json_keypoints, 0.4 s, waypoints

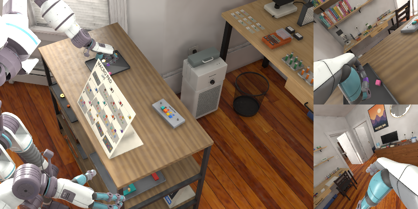R 652 -323 512, 41 70 -58, 88 -48 4, 119, tips 21 -14 152, 30 130 154, 6 130 155. L 232 663 53, 7 4 -100, -78 -62 -8, 4, tips 24 -39 134, 27 -72 136, 9 -55 81. Base. Camera 990 -926 1702, -18 63 -75, 95 30 2
{"right": {"points": [603.0, -407.1, 581.5, 591.3, -289.5, 509.0, 713.1, -356.3, 514.3], "thumb": [21.3, -13.6, 151.9], "index": [29.9, 129.6, 153.6], "middle": [5.8, 130.2, 154.5]}, "left": {"points": [223.6, 658.2, 172.3, 223.2, 656.0, 51.8, 241.7, 670.6, 53.8], "thumb": [24.0, -39.4, 133.6], "index": [26.8, -72.0, 135.8], "middle": [8.8, -54.8, 81.3]}, "base": [0.0, 0.0, 0.000]}

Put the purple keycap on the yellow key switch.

{"right": {"points": [603.8, -406.3, 581.2, 592.1, -288.6, 508.7, 713.9, -355.4, 513.9], "thumb": [21.2, -13.5, 151.9]}, "left": {"points": [338.5, 667.3, 192.1, 382.1, 641.9, 82.7, 395.5, 656.2, 86.6], "thumb": [25.2, -43.3, 132.0], "index": [27.9, -68.3, 134.4], "middle": [8.8, -54.8, 81.2]}, "base": [-0.1, -0.2, 0.000]}
